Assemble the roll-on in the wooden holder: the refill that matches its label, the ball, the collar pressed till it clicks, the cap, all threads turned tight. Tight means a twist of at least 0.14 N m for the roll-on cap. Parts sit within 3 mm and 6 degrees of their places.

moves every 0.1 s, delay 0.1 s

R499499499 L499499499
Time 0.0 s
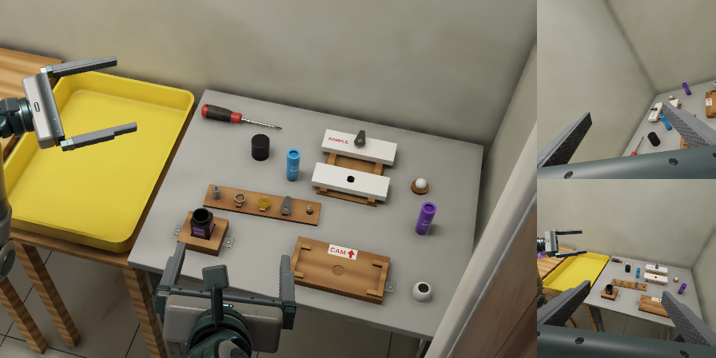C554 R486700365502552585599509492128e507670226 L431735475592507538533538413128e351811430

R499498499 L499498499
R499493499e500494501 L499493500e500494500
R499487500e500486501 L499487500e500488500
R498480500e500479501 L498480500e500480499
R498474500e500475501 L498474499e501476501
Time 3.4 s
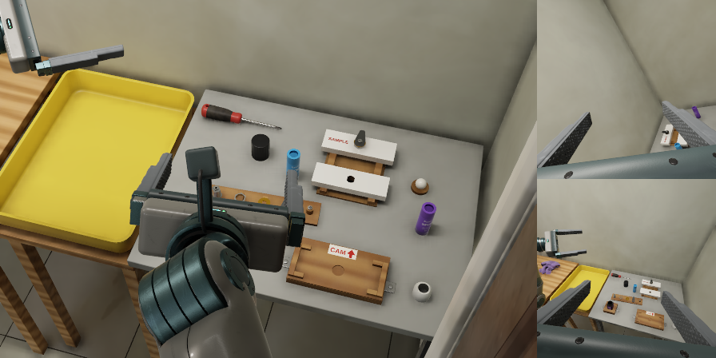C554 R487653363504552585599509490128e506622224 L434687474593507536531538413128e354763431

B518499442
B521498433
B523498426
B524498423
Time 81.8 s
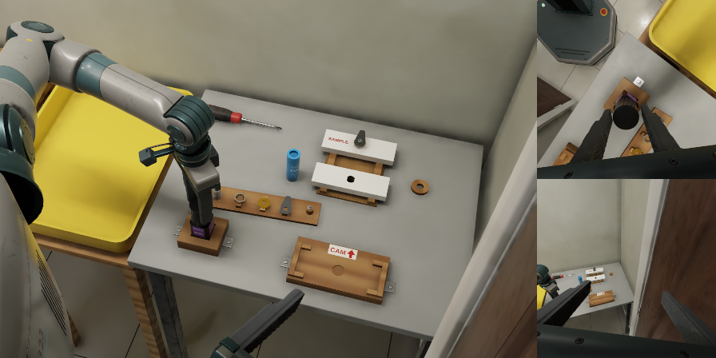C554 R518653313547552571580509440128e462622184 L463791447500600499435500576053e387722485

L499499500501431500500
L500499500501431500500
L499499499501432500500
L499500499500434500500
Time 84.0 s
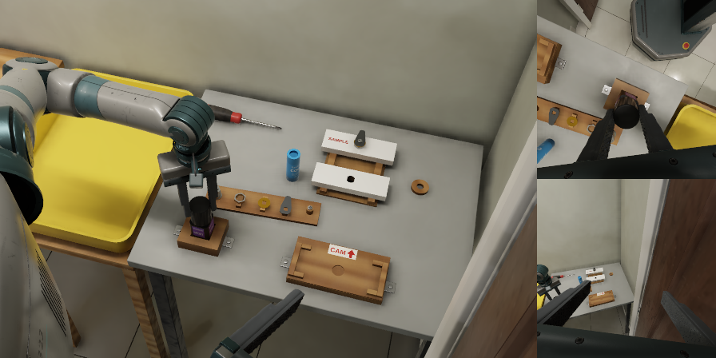C554 R518653313547552571579509440128e462622184 L463791447500600500401500487042e386730480

L499500499500564500500
L499500499500565500500
L499500499499565500500
L498500499499565500500
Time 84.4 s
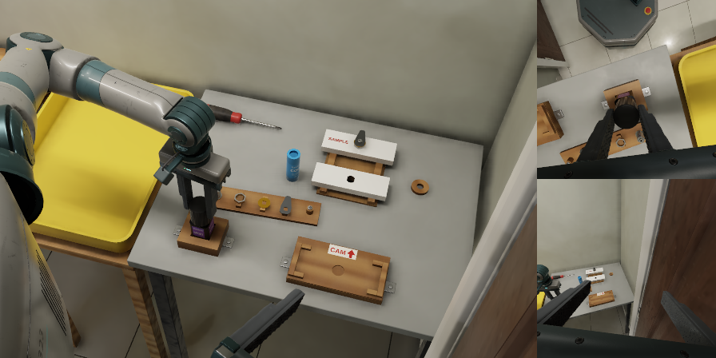C554 R519653313547552571579509440128e462622184 L464791447500600500419500559042e388721485

L498500499499565500500
L498500499499565500500
L498500499499565500500
L498500499500565500500
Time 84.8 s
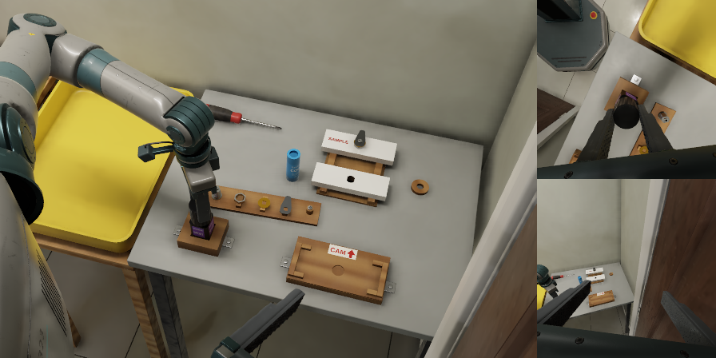C554 R519653313547552571579509440128e462622184 L464791447500600500484500599042e390715488

L498500499500565501500
L499500500500565501500
L499500500499565501500
L498500500499565501500
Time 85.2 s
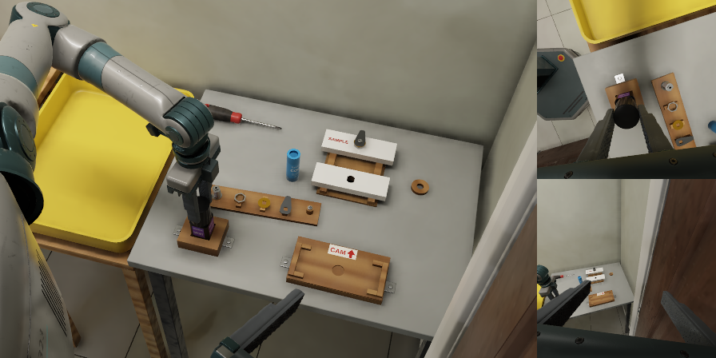C554 R519653313547552571579509440128e462622184 L464791447500600500557499582042e392711490

L498500500500565501500
L498500499500565500500
L498500500500565501500
L498500500500565501500
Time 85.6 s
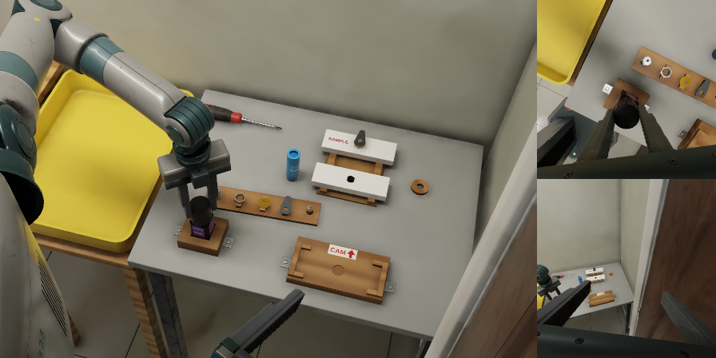C554 R519653313547552571579509440128e462622184 L464791446500600500596500528042e393708491

L498500500500565501500
L498500500500565501500
L498500500500565501500
L498500500500565501500
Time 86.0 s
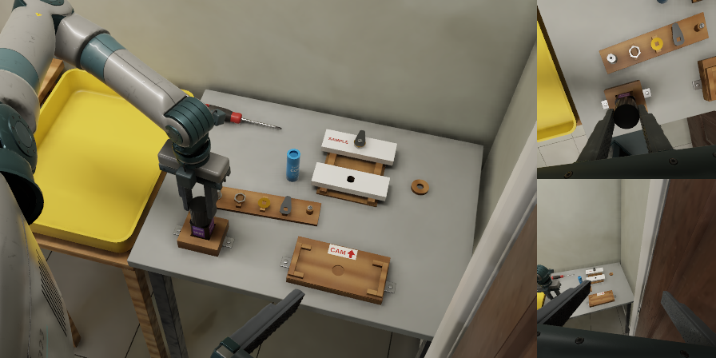C554 R518653313547552571579509440128e462622184 L464791446501600500588499453042e394706492

L498500500500565501500
L499500501500565500500
L499500501500564500500
L499500500500563500500
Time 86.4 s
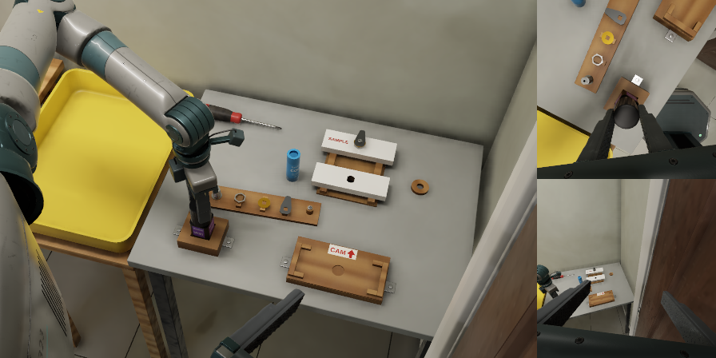C554 R519653313547552571579509440128e462622184 L463792446500600499531500405043e395704492

L499500500500554500500
L499500500500544500500
L500499500500528500500
L499499500500515500504
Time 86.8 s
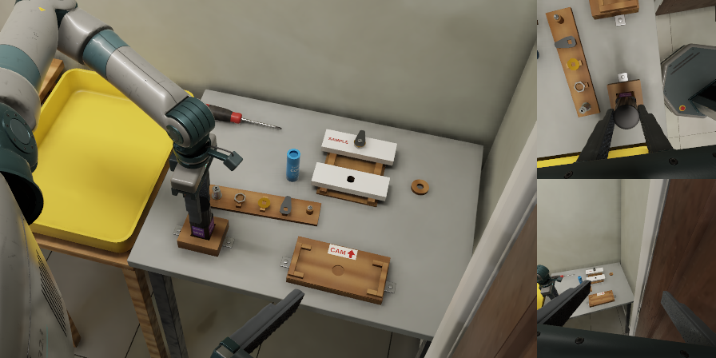C554 R518653313547552571579509440128e462622184 L463792447500600500464500407043e396703493

hold
hold
hold
hold
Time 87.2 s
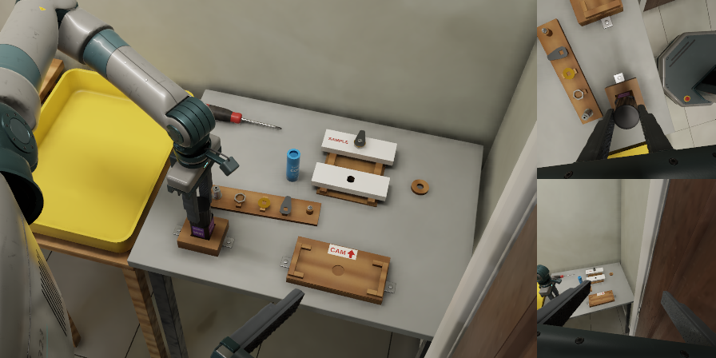C554 R518653313547552571579509440128e462622184 L463792447499600500457500410042e396703493

L499499499500502499520
hold
hold
L500499500500500500500
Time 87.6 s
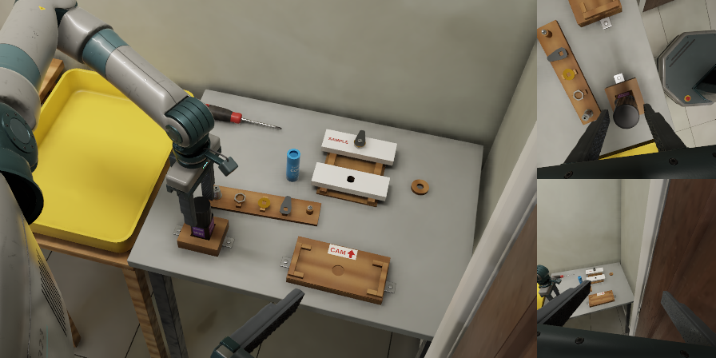C554 R518653313547552571579509440128e462622184 L463792447500600500456500410062e395702493

L500495500
L500484500
L499469499
L499453499
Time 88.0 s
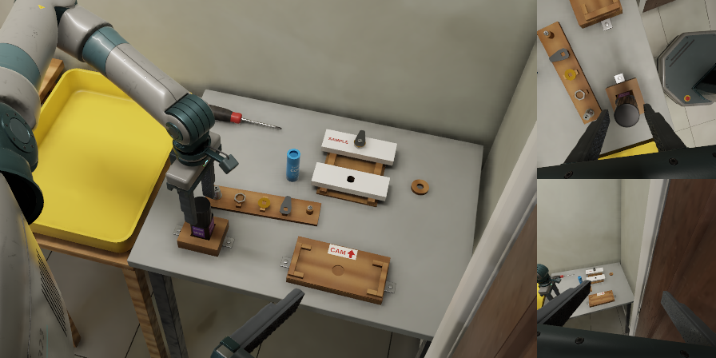C554 R519653313547553571579509440128e462622184 L464787447500600500456500410062e395700493

L499447499
L499452500
L498464500
L499480500
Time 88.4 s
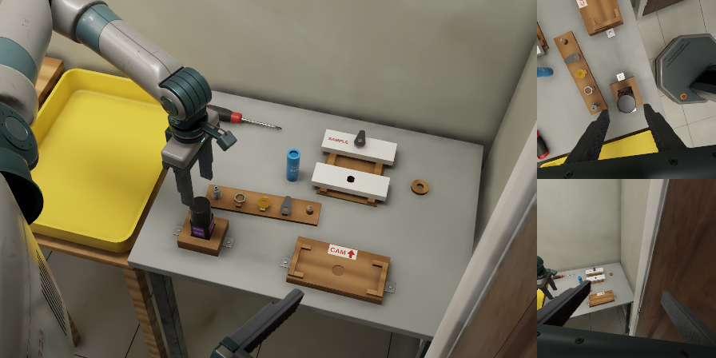C554 R518653313547552571579509440128e462622184 L463772447500600500456500410062e394694495

hold
hold
hold
hold
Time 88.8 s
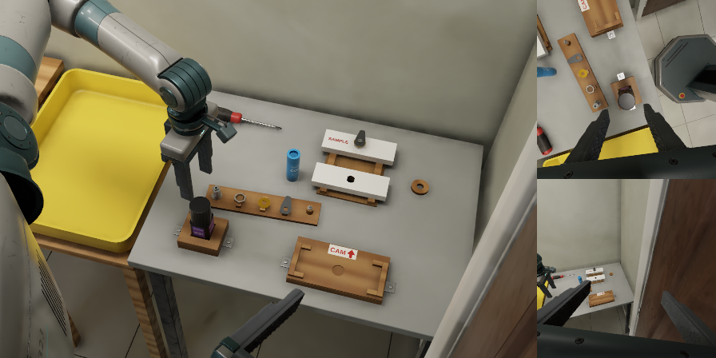C554 R519653313547552571579509440128e462622184 L463769447500600500456500410062e394692495

hold
hold
hold
hold
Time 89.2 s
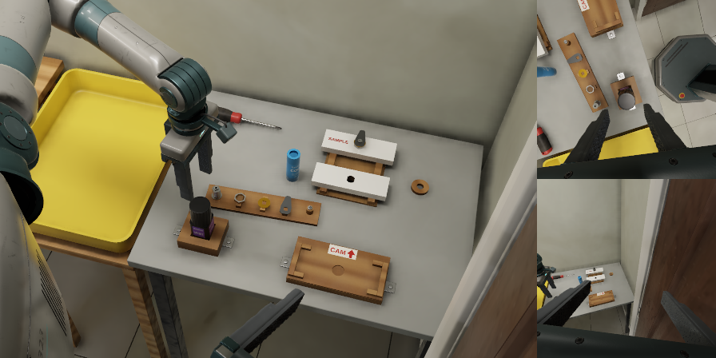C554 R518653313547552571579509440128e462622184 L463769447500600500456500410062e394692495

hold
hold
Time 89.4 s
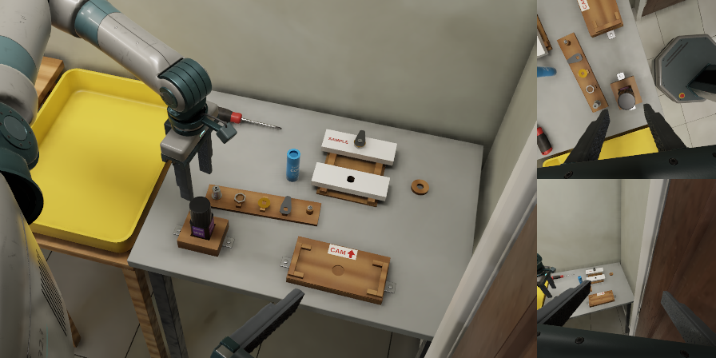C554 R518653313547552571579509440128e462622184 L463769447500600500456500410062e394692495

hold
hold
hold
L499499499
done
